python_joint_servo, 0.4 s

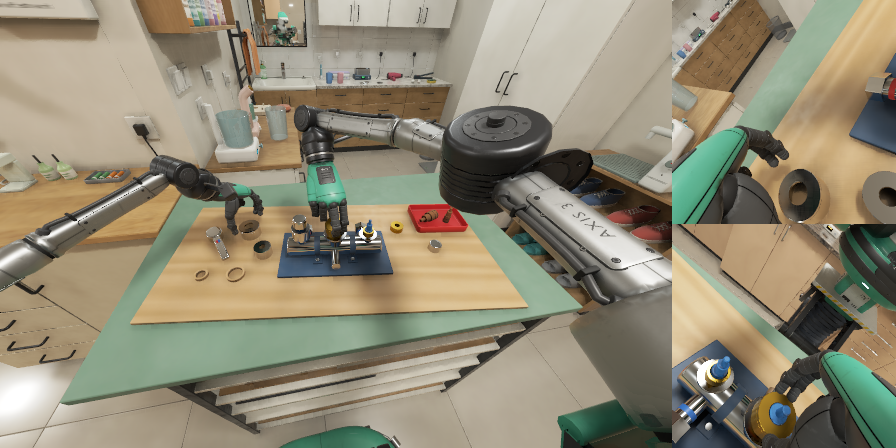R joints 102 8 -108 46 125 -114 -144, 512 -97 989, 2 -4 -100, -100 -6 -1, 41, tips 15 19 124, 24 76 125, 6 75 125, -10 43 56, -22 42 51. L joints 73 37 -68 78 71 -57 2, 628 124 929, 0 -1 -100, -81 58 0, 75, tips 15 -2 124, 24 -91 125, 6 -91 125, -10 -40 66, -21 -39 60. Torso joints 273. Base. Head -11 36. Camera 127 -17 1334, 73 -16 -67, -19 -98 2
right.servo_j([1.785, 0.145, -1.885, 0.801, 2.187, -1.992, -2.517])
right.gripper.move(0.041)
right.move_thumb(0.015, 0.019, 0.124)
right.move_index(0.024, 0.076, 0.125)
right.move_middle(0.006, 0.075, 0.125)
right.move_ring(-0.010, 0.043, 0.056)
right.move_little(-0.022, 0.042, 0.051)
left.servo_j([1.283, 0.644, -1.187, 1.361, 1.233, -0.994, 0.026])
left.gripper.move(0.075)
left.move_thumb(0.015, -0.002, 0.124)
left.move_index(0.024, -0.091, 0.125)
left.move_middle(0.006, -0.091, 0.125)
left.move_ring(-0.010, -0.040, 0.066)
left.move_little(-0.021, -0.039, 0.060)
torso.move(0.273)
base.move(0.000, 0.000, 0.000)
head.move(-0.197, 0.635)

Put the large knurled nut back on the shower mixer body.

right.servo_j([1.779, 0.140, -1.882, 0.790, 2.181, -1.994, -2.521])
right.gripper.move(0.026)
right.move_thumb(0.017, 0.035, 0.121)
right.move_index(0.023, 0.069, 0.124)
right.move_middle(0.006, 0.067, 0.124)
right.move_ring(-0.011, 0.043, 0.056)
right.move_little(-0.022, 0.042, 0.050)
left.servo_j([1.283, 0.642, -1.187, 1.359, 1.233, -0.994, 0.026])
left.move_thumb(0.015, -0.001, 0.125)
left.move_index(0.024, -0.092, 0.126)
left.move_middle(0.006, -0.092, 0.125)
